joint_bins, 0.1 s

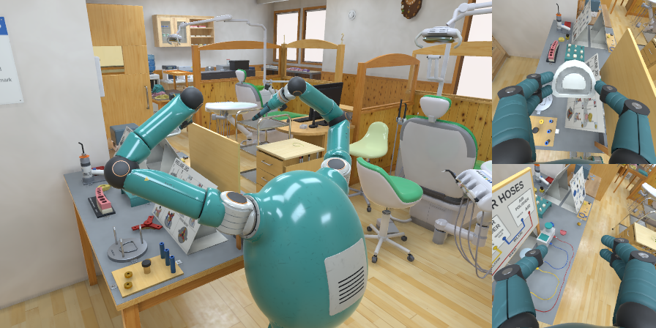R joints 114 78 -37 120 84 -103 131, 437 -211 502, 83 5 -56, 26 -92 31, 81, tips 0 -50 146, 12 48 147, -12 48 147. L joints 113 79 -37 119 -95 101 -25, 438 215 497, 82 -6 -57, -3 -100 6, 61, tips 0 39 145, 12 -37 147, -12 -40 147. Torso joints 470. Base. Camera -671 728 801, 74 -57 -35, -61 -79 -1

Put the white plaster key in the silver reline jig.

128 128 128 128 128 128 128 164 128 128 128 128 128 128 128 128 128 119 132 128 128 131 124 137 93 128 128 128 128 128 128 128 128 128 128 128 128 128
